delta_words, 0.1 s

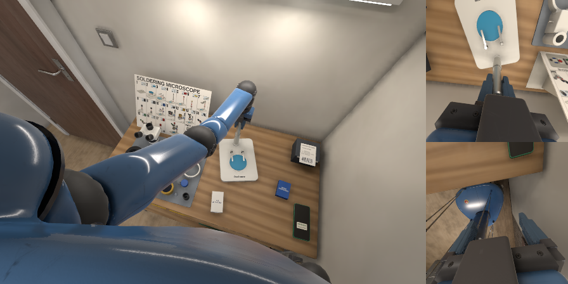R 244 794 -33, 1 100 5, 95 0 -30, 94. L 128 755 551, 0 100 0, -93 0 36, 21. Base. Camera 941, 0 86 52, 100 0 0

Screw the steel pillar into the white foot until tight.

L right 0 open 15 B500500500
